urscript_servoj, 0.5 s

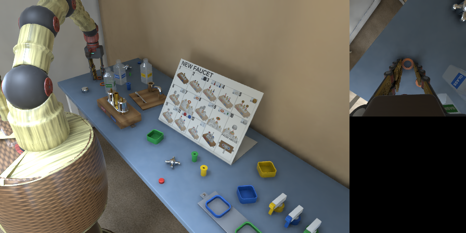R joints -52 57 20 50 -1 53 7, 515 609 23, 1 0 -100, 71 -71 1, 34. Torso joints 280. Base. Camera -101 -818 809, 52 62 -59, 77 -64 0
servoj([-0.9005, 0.9939, 0.3573, 0.8649, -0.0089, 0.9174, 0.1219])
rq_move(189)
set_torso([0.280])
set_base([0.000, 0.000, 0.0000])

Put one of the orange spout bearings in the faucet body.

servoj([-0.8893, 0.8095, 0.3661, 0.9826, -0.0079, 0.9791, 0.0875])
rq_move(208)
set_base([0.000, 0.000, -0.0001])
